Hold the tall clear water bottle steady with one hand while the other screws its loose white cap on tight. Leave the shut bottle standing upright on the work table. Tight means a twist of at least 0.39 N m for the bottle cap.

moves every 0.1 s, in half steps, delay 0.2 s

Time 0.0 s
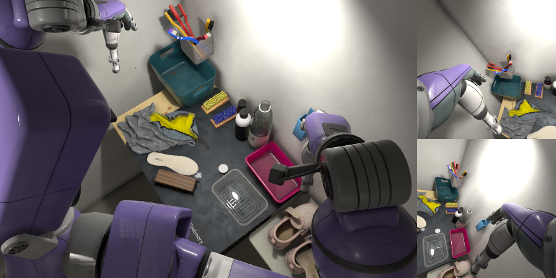C564 R537626303500600500518500598096t515488623i521606624m504606625r487607622e542638238 L449622369500600500481500402096t515512623i521394624m504394625r487393622e373599348

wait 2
R500502500e497496492 L500502500e498498500
Re495492484 Le498494502
Re492486479 Le496490502
Re492484475 L500502500e494486503
Re489480471 Le494484505
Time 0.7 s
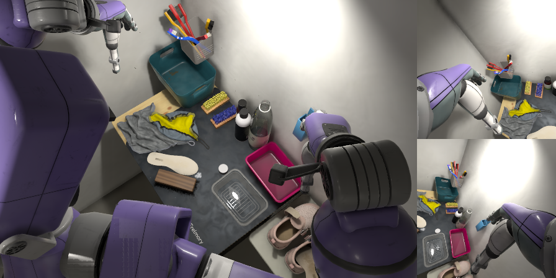C564 R537626303500600500518500598096t515488623i521606624m504606625r487607622e542637237 L449622369500600500481500402096t515512623i521394624m504394625r487393622e373599348

Re489476467 Le494480505
Re487474465 Le494480503
R500502500e487474469 Le494480503
Re487472469 L500502500e494478503
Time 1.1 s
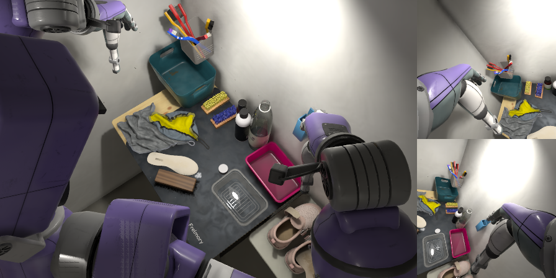C564 R537626303500600500518500598096t515488623i521606624m504606625r487607622e540633231 L449622369500600500481500402096t515512623i521394624m504394625r487393622e372595349

Re487470469 Le494476503
Re485468469 Le494474501
Re487468471 Le494474501
Re487468473 L500500500e494472499
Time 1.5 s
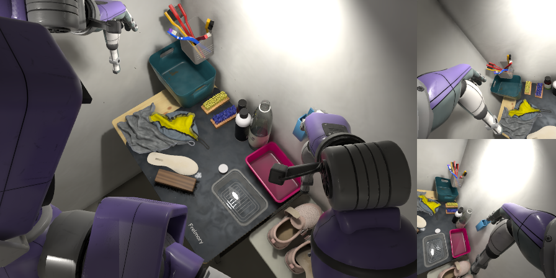C564 R537626303500600500518500598096t515488623i521606624m504606625r487607622e537627225 L449623369500600500481500402096t515512623i521394624m504394625r487393622e370590349

Re490470477 Le496474498
R500500500e490472481 L500500500e496478496
Re493478485 L500500500e496482496
R500498500e495484490 L500498500e498488498
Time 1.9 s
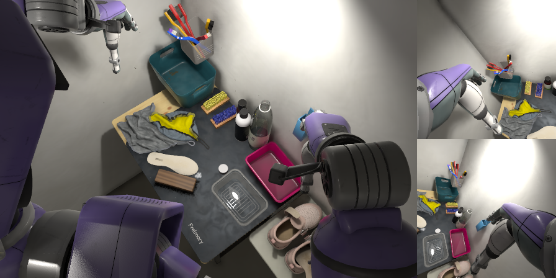C564 R536626303500600500518500598096t515488623i521606624m504606625r487607622e535620219 L449622369500600500481500402096t515512623i521394624m504394625r487393622e369585349

R500494500e497486492 Le496490498
hold
hold
hold
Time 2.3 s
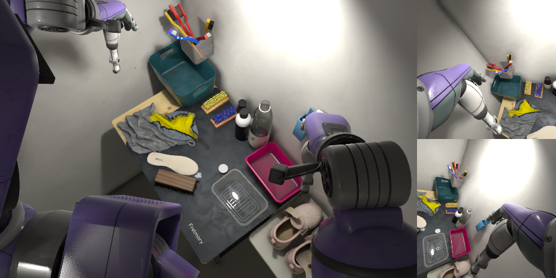C564 R536626303500600500518500598096t515488623i521606624m504606625r487607622e534616216 L449623369500600500481500402096t515512623i521394624m504394625r487393622e369582348

hold
Li501500500r500508501
Li502500500m501500500r500538496
L500498500i502500500m502500500r502563471
Lr502552450
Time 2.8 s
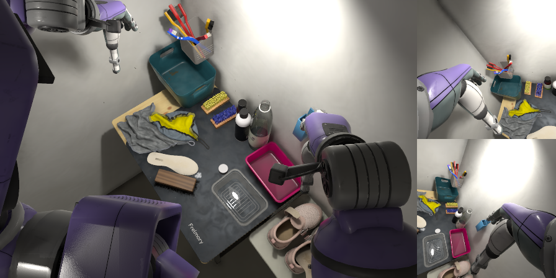C564 R536626303500600500518500598096t515488623i521606624m504606625r487607622e533616216 L449623369500600500481500402096t515512623i521394624m504394625r487393622e369582348

Lr503526455
Lr501504474
hold
Lr500499496
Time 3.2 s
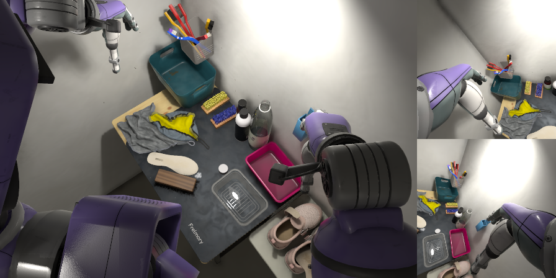C564 R537626303500600500518500598096t515488623i521606624m504606625r487607622e533616216 L449622369500600500481500402096t515512623i523394624m506394625r489459583e369582348

R500504504500498498500t500505501i500495501m500494500r500495500 L502504498t500495501i501509501m500506500
R499512512502494496500t500511501i500489501m500489500r500489500 L508514495500502500500t500489501i501514501m500511500
R498528524505488491500t500508501i500493501m500488500r500488500e503516506 L517530490500506500500t500489501i500514500m500512500
R496546541507482485500t500506500i500495500m500495500r500495500e503520508 L527550485500510500500t500487500i500511500m500512500e517520508
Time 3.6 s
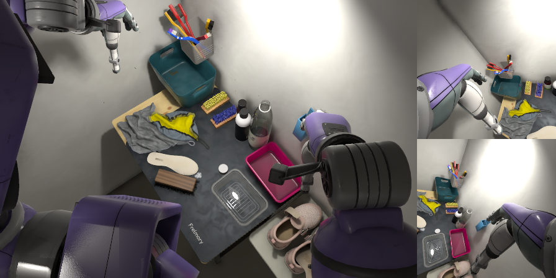C564 R537626303500600500518500598096t515489623i521604625m504605625r487605622e533616216 L449623369500600500481500402096t515511623i523397625m506395625r490460567e369582348

R495560555510476479500t500501500i500499500m500501500r500496500 L534566479500512500500t500488500i500512500m500512500e523526510
R492568565514472477500t500511501i500494501m500498500r500498500 L538570476500514500500t500487500i500513500m500512500e529528509
R494576565516470474500t500502500i500499500 L540582474500514500500t500488500i500505500m500512500
R494570561517470472500t500507500i500497500m500498500 L544580474500516500500t500496500i500504500m500505500
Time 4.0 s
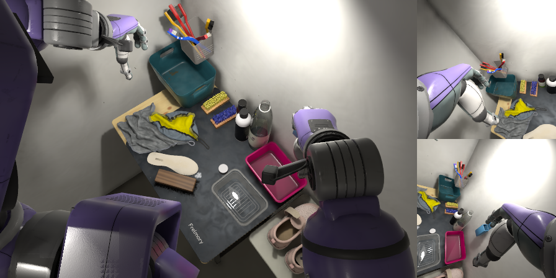C564 R536634311510599505506494600082t515499624i521595626m504595625r488595622e534619218 L455631366500600500475500403067t515495624i524415625m506412625r490460566e372585350

R495568555519472470500t501518499i500490500m500495500e498516502 L544582474500516500500t500497500i500502500m500505500
R496568549521474468500t500499500i500501500m500499500e498514500 L544586474500516500500t500497500
R498564542523476466500t500492500i500503500e496510498 L546586474500516498500t500492499i500504499m500505499r500500499
R499560532523478464500i500505499m500502500 L544586472500516498500t500499500i500501500m501501500
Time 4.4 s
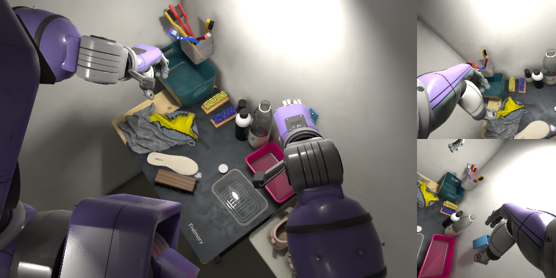C564 R536649324526594520483485597067t515509625i521589626m504592625r488593622e535621219 L463649360499600500465500406048t515486624i524423625m506422625r490460566e380594352

R500550526523480462500 L544578474502516498500t500495500i500503500m500503500
R501550516520484460500 L540584474500514500500t500502500i500499500m500499500
R503538510520488460500 L542578476500514500500i500499500e539544492
R503530506520492460500 L542580474500516500500m500498500e541548488
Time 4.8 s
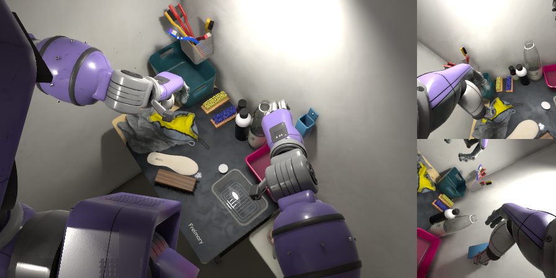C564 R536661333544581539463477590075t515502625i521592625m504592625r488593622e534624219 L472667355500600500454500411041t515481624i524426625m506425625r490460566e389605352

R500524504520494458500 L546584472500516498500e533578485
R498518502518496456500 L544584474500516498500e524606480
R496514500514498457500 L544584474500516498500r500500501e521618470
R494510501512500459500 L544586474502516500500e520616460
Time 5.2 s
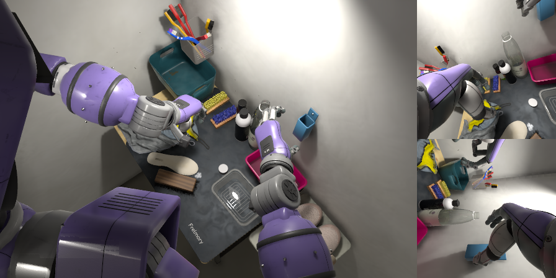C564 R537667335562558553450478584076t515502625i521592625m504592625r488593622e528636216 L482684349499600500445500417043t515482624i524425625m506424625r490460566e397617350

R492506501512502457500 L544584474502516500500e520610452
R488504501512504455500 L542582474500516498500e519602444
R484500501510502457500 L538574476500514498500e517588442
R484500501506502461500 L536570479502512498500e520574440
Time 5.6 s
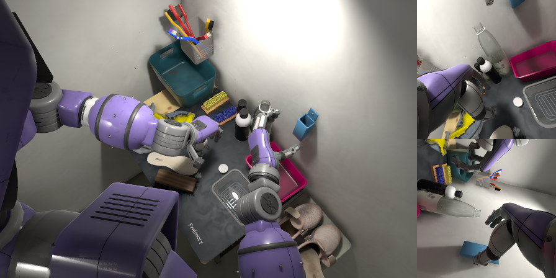C564 R537668335576531557444486582076t515502625i521592625m504592625r488593622e518652214 L491702344499600500435499424043t515482624i524425625m506424625r490460566e402640342

R486502501505502467500 L529558483502510500500e517554450
R490500501504502478500 L519540488502508500500e513534463
R494502501501502488500 L510522495e506518479
hold
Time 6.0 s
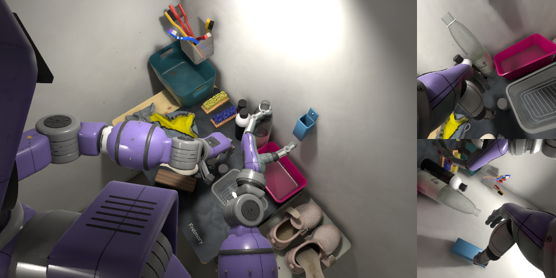C564 R534667336582505557443497582076t515502625i521592625m504592625r488593622e505664215 L498716339499600500428499430043t515482624i524425625m506424625r490460566e406656330

R500500500 L502502500
hold
hold
L500506500
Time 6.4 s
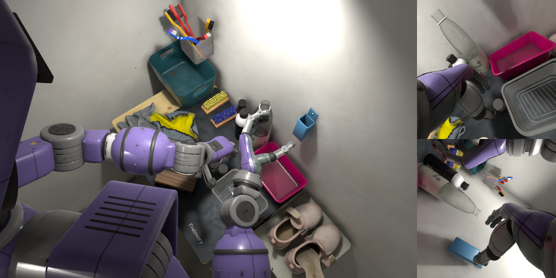C564 R533667336583500556444500583076t515502625i521592625m504592625r488593622e502666215 L500719338500600500427500431043t515482624i524425625m506424625r490460566e407658327

L500516500
L500528500
L502540502e504520478
L502546502e505526469
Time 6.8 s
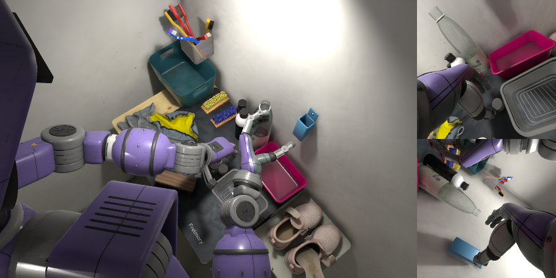C564 R533667336583500556444500583076t515502625i521592625m504592625r488593622e502666215 L500721338500600500427500431043t515482624i524425625m506424625r490460566e407658327

L500546500
L500538500
L500530500
L500520500
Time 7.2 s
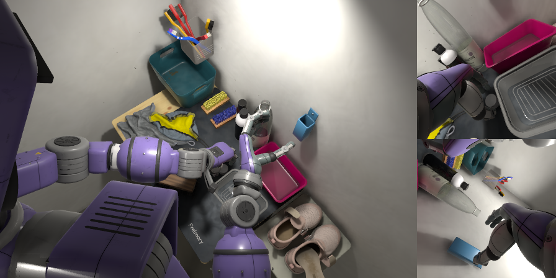C564 R533667336583500556444500583076t515502625i521592625m504592625r488593622e502666215 L500730338500600500427500431043t515482624i524425625m506424625r490460566e409663321

L500510500
L500504500
hold
hold
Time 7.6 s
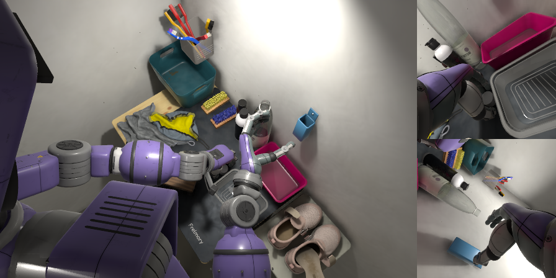C564 R533667336583500556444500583076t515502625i521592625m504592625r488593622e502666215 L500734338500600500427500431043t515482624i524425625m506424625r490460566e410664319

Lt500498500i500502500m500502500
Lt500492500i500508500m500508500
Lt500489500i500511500m500512500
Lt500489500i500511500m500511500
Lt500495500i500505500m500505500
Lt500494498i499502499m500503498r500500499
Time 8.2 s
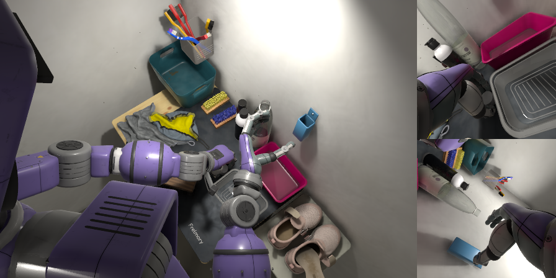C564 R533667336583500556444500583076t515502625i521592625m504592625r488593622e502666215 L500734338500600500427500431029t515476624i524432625m506432625r490460566e410664319

Lt502479493i498509496m500509495r500500497
Lt504466486i497516494m499516492
Lt504464485i498518494m499517493r500500497
Lt503464484i498519493m499518492r500500497
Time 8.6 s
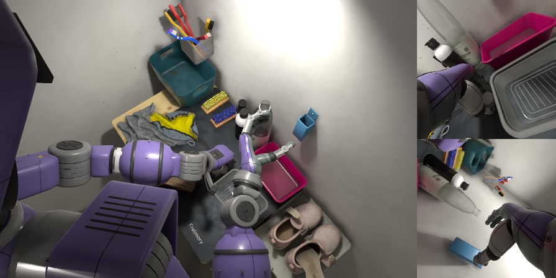C564 R533667336583500556444500583076t515502625i521592625m504592625r488593622e502666215 L500734338500600500427500431025t515474624i524434625m506434625r490460565e410664319

Lt503465485r500500497
Lr500500497
Lr500499497
hold
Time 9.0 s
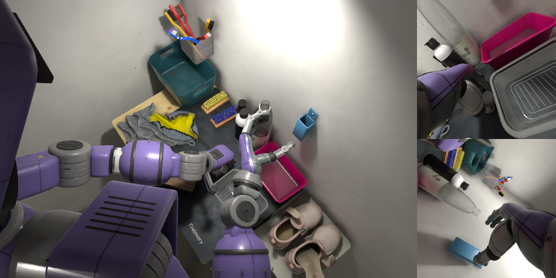C564 R533667336583500556444500583076t515502625i521592625m504592625r488593622e502666215 L500734338500600500427500431023t516472623i525434625m505434625r490460562e410664319

L500492500m501518492r500499497
L500480500
L496460502500496500500
L490444505500492500500r500499499
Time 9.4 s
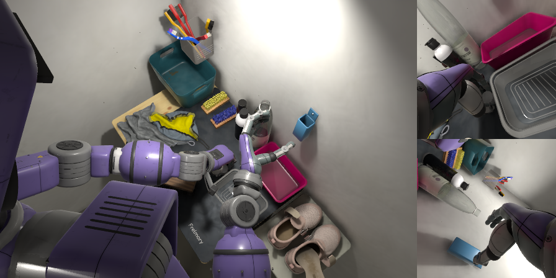C564 R533667336583500556444500583076t515502625i521592625m504592625r488593622e502666215 L500733338500600500427500431023t516472624i525435625m505435625r490459558e409664319

L477434508500482500500
L465428511500472500500e472492527
L449424517500458500500e472494525
L438416522498446500500e475484528
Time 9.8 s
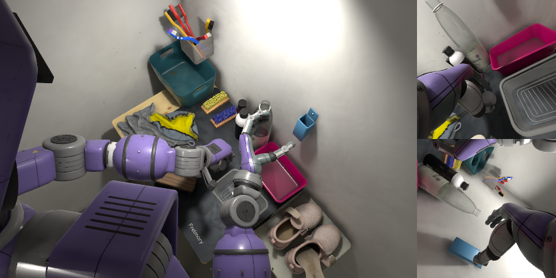C564 R533667336583500556444500583076t515502625i521592625m504592625r488593622e502666215 L498722339500600500432500427023t516472624i525435625m507434625r490458556e406663323

L432412522498438502500e485472534
R498502500 L436404522500436502500e498454542
R496508504 L442400520500434502500e510438545
R493512509 L450394519500436502500e520426544
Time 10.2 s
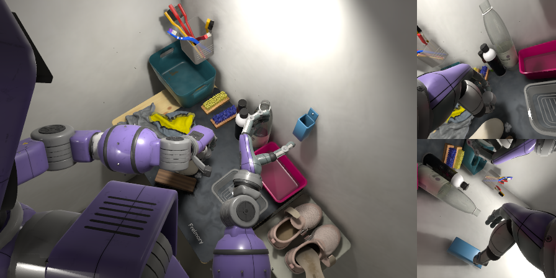C564 R533667336583500556444500583076t515502625i521592625m504592625r488593622e502666215 L486705343501600500462500408023t516472624i525435625m507434625r490457556e400660330

R489520513 L461400514498442502500e527422536
R484528518 L471408509498448502500e530388543
R478536522 L477410508500450502500e530348545
R471548533 L477400510500448504500e529326533
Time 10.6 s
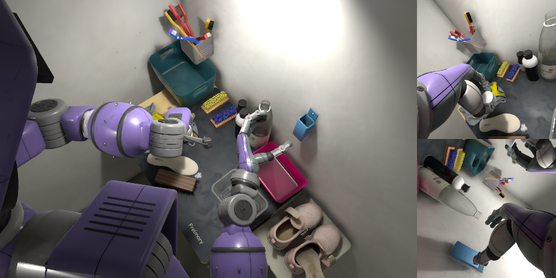C564 R532669337583500556444500583076t515502625i521592625m504592625r488593622e500668217 L476687347501600500501500400023t516472624i525435625m507434625r490457556e403646338

R465556537 L480400506498448502500e529342509
R464560540500500500500 L484402505498450502500e524364494
R466558539 L488416503498458500500e519392486
R473550539 L494442503498470500500e511430487
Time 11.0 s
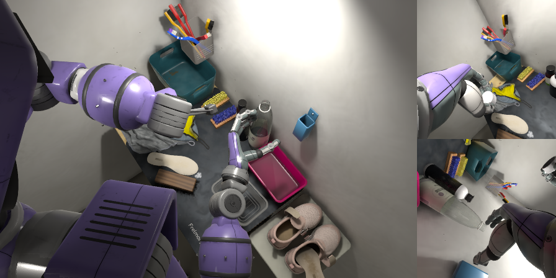C564 R526679344583500556444500583076t515502625i521592625m504592625r488593622e491676223 L470665348500600501540501408023t516472624i525435625m507434625r490457556e408615345

R485542538 L498464500498482500500e509458489
R508532537 Le507480493
R525518536
R537510533
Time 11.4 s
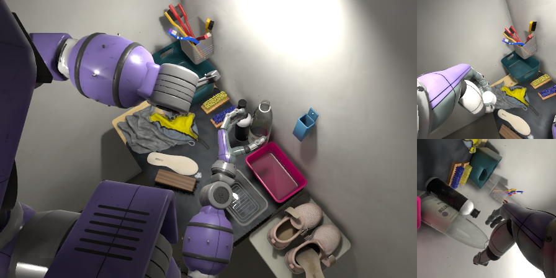C564 R520689352583500556444500583076t515502625i521592625m504592625r488593622e479684233 L469652349500600500560500420023t516472624i525435625m507434625r490457556e411598343

R543502532
R545500530
R538500525
R532500521
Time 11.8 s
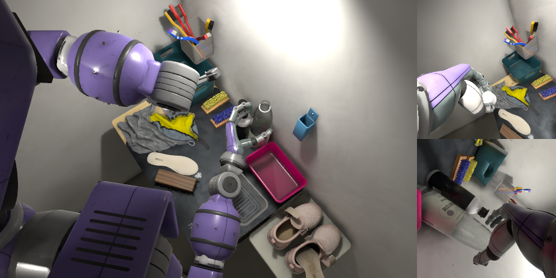C564 R526692358583500556444500583076t515502625i521592625m504592625r488593622e483685241 L469652349500600500561500420023t516472624i525435625m507434625r490457556e411597342

R522498516
R515500511
Rt500503500i500494500m500495500r500495500
hold
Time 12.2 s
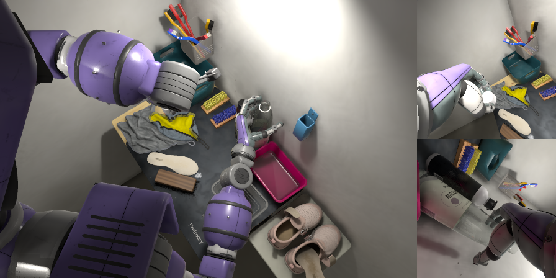C564 R533692364583500556444500583076t515502625i521592625m504592625r488593622e489684245 L469652349500600500561500420023t516472624i525435625m507434625r490457556e411597342

Ri500494500m500495500r500495500
Rt500503499i500494500m500495500r500495500
Ri500495500m500495500r500495500
R502500502t500504500i500495500m500495500r500495500
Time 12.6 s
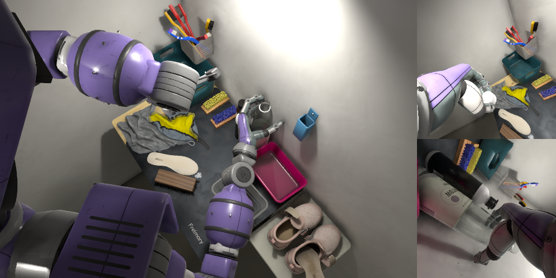C564 R534692364583500556444500583069t515504625i521586625m504589625r488588622e490684246 L469652349500600500561500420023t516472624i525435625m507434625r490457556e411597342

Rt500506500i500495500m500495500r500495500
Ri500495500m500495500r500495500
R504500500t500505500i500495500m500495500r500495500
Rt499505500i500495500m500495500r500495500 Lt504464484i496519493r500499500
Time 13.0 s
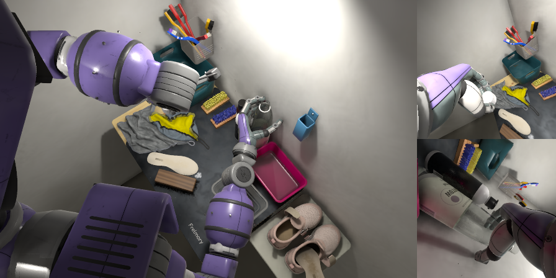C564 R534692365583500556444500583059t515509624i521581625m504584625r488582622e490684246 L469652349500600500561500420023t516472624i525435625m507434625r490457556e411597342

Ri500495500m500495500r500495500
Rt500504500i500495500m500495500r500495500
Rt500504500i500495500m500495500r500495500
Rt500504500i500495500m500495500r500495500
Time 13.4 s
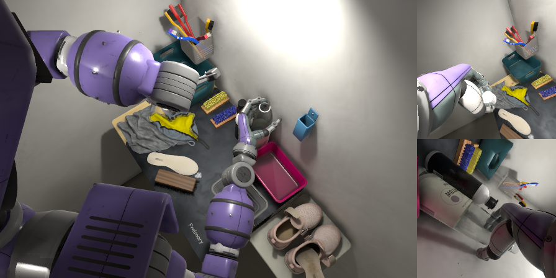C564 R534692364583500556444500583049t515514624i521578625m504578625r488576622e490684246 L469652349500600500561500420023t516472624i525435625m507434625r490457556e411597342

Rt500504500i500495500m500495500r500495500
Rt500504500i500494500m500496500r500495500
Rt500504500i500494500m500496500r500495500
Rt500504500i500494500m500496500r500495500
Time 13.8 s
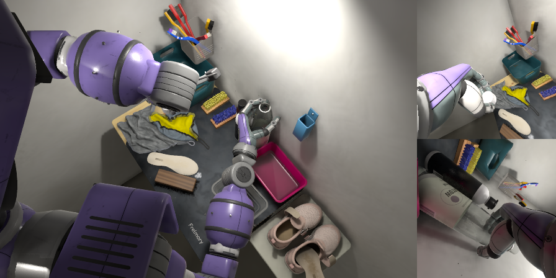C564 R534692365582500557443500582039t515519624i521575626m504571625r488569622e490684246 L469652349500600500561500420023t516472624i525435625m507434625r490457556e411597342

Rt500504500i500498499m500496500r500495500
Rt500499500m500496500r500495500
Rm500495500r500495500
Ri500500501m500495500r500500499
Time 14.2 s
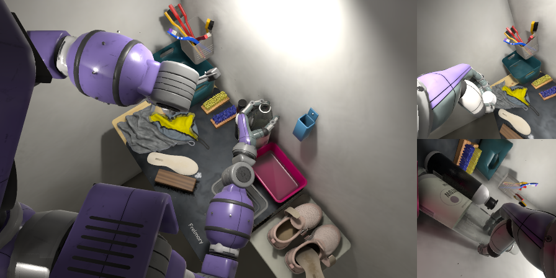C564 R534692365582500557443500582032t515523624i521573626m504567625r488563622e490684246 L468652349500600500561500420023t516472624i525435625m507434625r490457556e411597342

Ri500501500m500495500
Rm500495500
Rm500495500
Rt500506499i500498500m500499499
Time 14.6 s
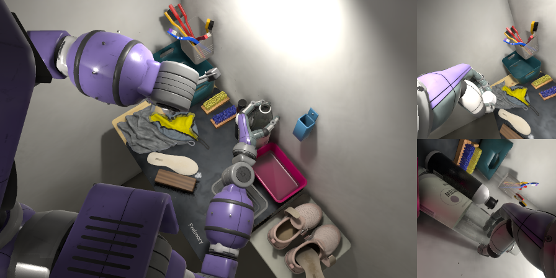C564 R534692364583500556444500583030t515521624i521572625m504561625r488561622e490684246 L468652349500600500561500420023t516472624i525435625m507434625r490457556e411597342

Rt502522495i500489498m500496498r500499500
Rt503535488i499482495m500492496r500497499
Rt504535486i499479494m501488494r500496499
Rt504528489m501487494
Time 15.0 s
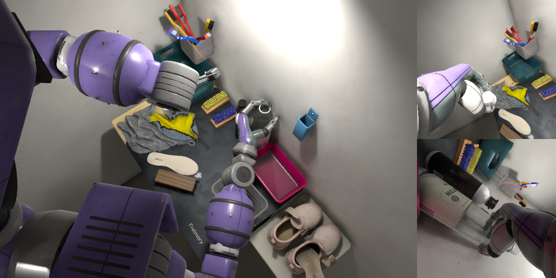C564 R534692364583500556444500583024t515526624i521571625m504559625r488562621e490684246 L469652349500600500561500420023t516472624i525435625m507434625r490457556e411597342

Rt502518495i500487498m501490496
Rt502517495
Rt502520493i500488497
R500498500t503527490i499485496m500490496r501498499
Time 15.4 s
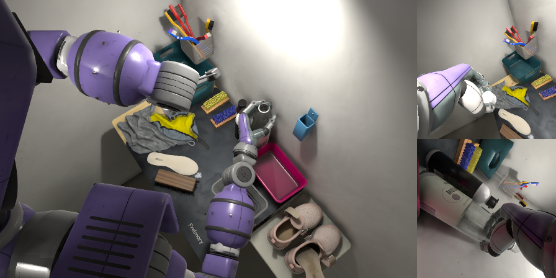C564 R535692365583500556444500583015t515532622i521567623m504557624r487559621e490684246 L469652349500600500561500420023t516472624i525435625m507434625r490457556e411597342

R500490500t504530488i499482495m500489495r501497499
R502476500t503528490i499484496m500490495
R502458500t502521493i500488497m500492496r500499500
R500446496500498500500t502524491i500486496m501492496r500499500
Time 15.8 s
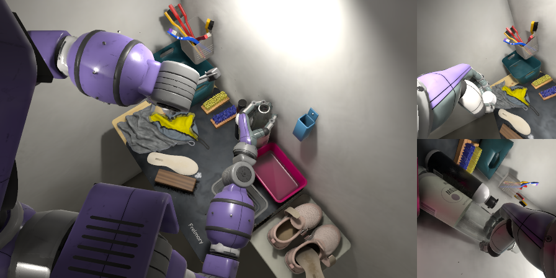C564 R535691364583500556444500583015t516531622i521566624m504556624r488558620e491684246 L469652349500600500561500420023t516472624i525435625m507434625r490457556e411597342

R495436492500494500500t502528489i500484496m501491496
R487440485500486500500t502530488i500483495m501490495r500498499
R472456475498474502500r500497499
R457470466498462502500t502529489i499483495
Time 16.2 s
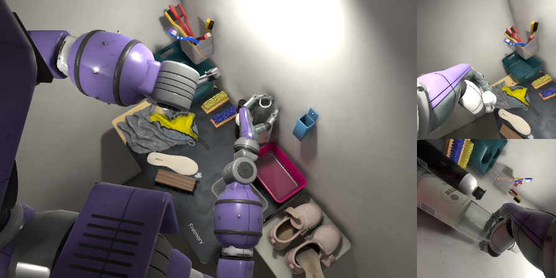C564 R535681364582500557443500582015t516531622i521566623m504556624r488558620e503678242 L469652349500600500561500420023t516472624i525435625m507434625r490457556e411597342

R444484463496454502500
R436494464496450502500
R427500469498448502500
R417504476498448502500
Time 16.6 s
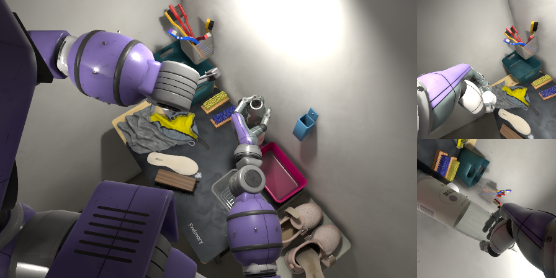C564 R527675359569502573427500569014t515531622i522566623m504555623r488557620e516666232 L469652349500600500561500420023t516472624i525435625m507434625r490457556e411597342

R412506484500450500500
R409508490500448500500
R413508496500450500500
R418506500500450500500
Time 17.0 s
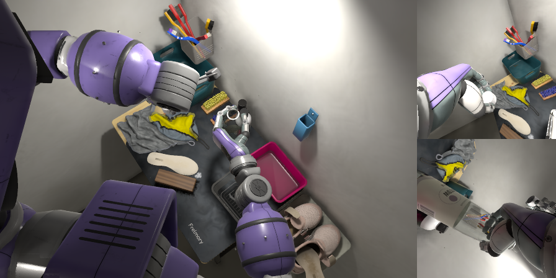C564 R508675353534504594406500534014t515531622i521566623m504555623r488557620e522658228 L469652349500600500561500420023t516472624i525435625m507434625r490457556e411597342

R418508502500448500500
R414508504498444500500
R420510507498446500500
R427508511500448500500
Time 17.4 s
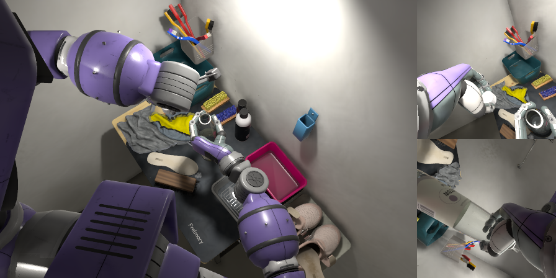C564 R488677353498504600400500498014t515531622i521566623m504555623r488556620e528655235 L469652349500600500561500420023t516472624i525435625m507434625r490457556e411597342

R439508512500456498500
R451506511498464498500
R467504507498474500500
R480500504500484500500
